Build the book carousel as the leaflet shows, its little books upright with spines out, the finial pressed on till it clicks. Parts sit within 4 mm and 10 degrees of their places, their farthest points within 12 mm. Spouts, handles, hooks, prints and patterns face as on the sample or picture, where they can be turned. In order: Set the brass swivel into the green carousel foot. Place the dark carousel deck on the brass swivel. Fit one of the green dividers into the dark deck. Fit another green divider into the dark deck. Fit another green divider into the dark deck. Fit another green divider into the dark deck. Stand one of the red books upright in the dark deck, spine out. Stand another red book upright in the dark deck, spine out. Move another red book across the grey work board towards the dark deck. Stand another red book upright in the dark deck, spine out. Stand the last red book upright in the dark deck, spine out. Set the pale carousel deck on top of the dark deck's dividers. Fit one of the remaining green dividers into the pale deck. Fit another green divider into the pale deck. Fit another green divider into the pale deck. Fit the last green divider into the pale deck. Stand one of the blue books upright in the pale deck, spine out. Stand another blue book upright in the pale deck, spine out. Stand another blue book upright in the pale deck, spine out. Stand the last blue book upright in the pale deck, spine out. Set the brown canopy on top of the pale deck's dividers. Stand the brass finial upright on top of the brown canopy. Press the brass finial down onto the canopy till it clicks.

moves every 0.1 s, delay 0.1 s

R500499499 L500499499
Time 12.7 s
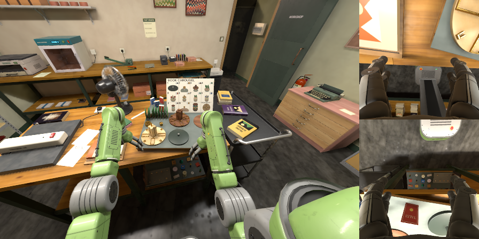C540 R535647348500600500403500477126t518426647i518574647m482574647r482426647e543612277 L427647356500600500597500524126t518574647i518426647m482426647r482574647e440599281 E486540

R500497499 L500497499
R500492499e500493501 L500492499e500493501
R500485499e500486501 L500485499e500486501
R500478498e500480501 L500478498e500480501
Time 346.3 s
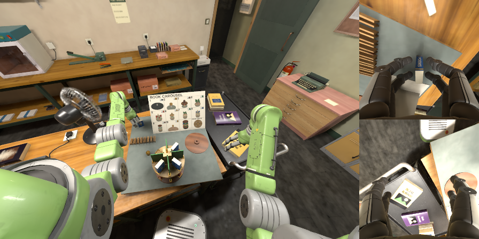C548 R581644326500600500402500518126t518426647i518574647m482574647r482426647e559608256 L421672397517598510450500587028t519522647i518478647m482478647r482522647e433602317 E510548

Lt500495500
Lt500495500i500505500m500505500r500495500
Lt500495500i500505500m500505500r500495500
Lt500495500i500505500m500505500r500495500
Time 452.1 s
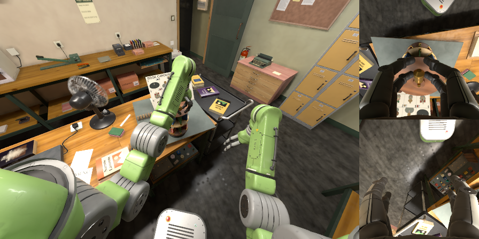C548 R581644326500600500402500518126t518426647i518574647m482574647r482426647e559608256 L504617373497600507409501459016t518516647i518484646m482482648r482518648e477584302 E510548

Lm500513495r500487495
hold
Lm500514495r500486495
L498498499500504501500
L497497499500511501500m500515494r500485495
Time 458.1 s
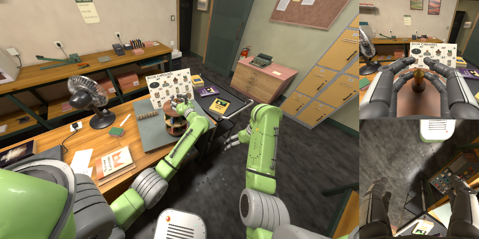C548 R581643326500600500402500518126t518426647i518574647m482574647r482426647e559607257 L496611389457513589590500544016t518516647i518484646m482483647r482517647e475618275 E510548

L499503499
L499503499
L499503499m500532484r500468484
L499503499
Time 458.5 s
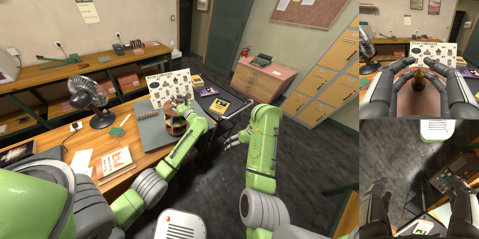C548 R581643326500600500402500518126t518426647i518574647m482574647r482426647e559607257 L496612389457513589590500544016t518516647i518484646m482483647r482517647e475618275 E510548

L499502499
L499501499
Lr500467484
L499500499m500533484
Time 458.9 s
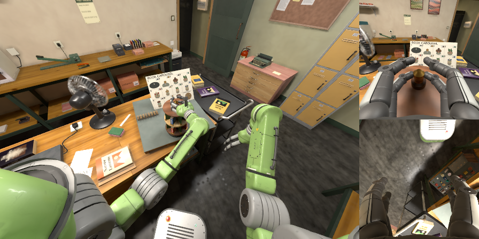C548 R581643326500600500402500518126t518426647i518574647m482574647r482426647e559607257 L496613389457513589590500544016t518516647i518484646m482483647r482517647e474619275 E510548

Lr500467483
Lm500533483
hold
Lm500534483r500466483
Lt500503500i500497501m500531484r500469484
Lt500508500i500491501m500525486r500475486
Lt500511500i500489500m500521487r500480487
Lm500519488r500482488
Lm500517490r500483490
Lm500515492r500485492
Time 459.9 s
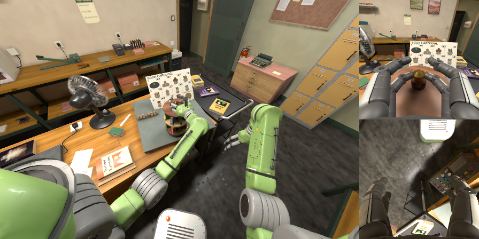C548 R581643326500600500402500518126t518426647i518574647m482574647r482426647e559607257 L496613389457513589590500544035t518526647i518475647m482482644r482518644e475619275 E510548

Li500499500m500513493r500486493
Lm500512494r500488494
Lm500510496r500490496
Lm500509497r500491497
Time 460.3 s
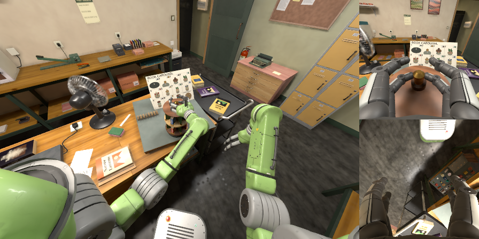C548 R581643326500600500402500518126t518426647i518574647m482574647r482426647e559607257 L496613389457513589590500544039t518527647i518473647m482482643r482518643e475619275 E510548

Lm500507498r500493498
Lm500506499r500495499
Lm500504500r500496500
Lm500502500r500498500
Lm500501501r500499501
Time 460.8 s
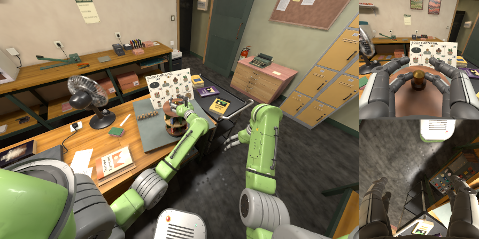C548 R581643326500600500402500518126t518426647i518574647m482574647r482426647e559607257 L496613389457513589590500544039t518527647i518473647m482481644r482519644e475619275 E510548

Lm500499501r500501501
Lm500498501r500502501
Lm500497501r500503501
Lm500495501r500506501
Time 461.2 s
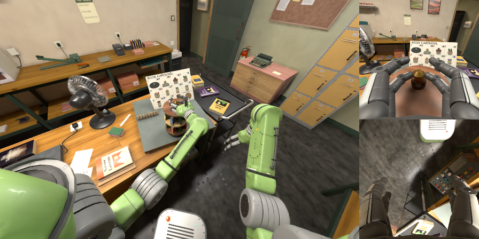C548 R581643326500600500402500518126t518426647i518574647m482574647r482426647e559607257 L496613389457513589590500544039t518527647i518473647m482480645r482520645e474619275 E510548

Lm500494501r500506501
Lr500505501
hold
Lm500498500
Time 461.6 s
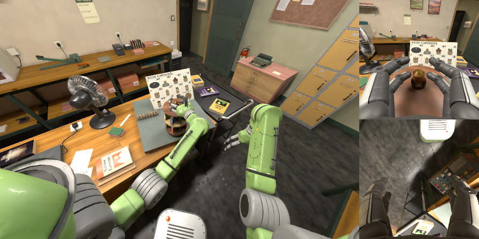C548 R581643326500600500402500518126t518426647i518574647m482574647r482426647e559607257 L496613389457513589590500544039t518527647i518473647m482473646r482527647e474619275 E510548

hold
hold
L500493498498500499500
L500487498495500497500
L499488498491500495500
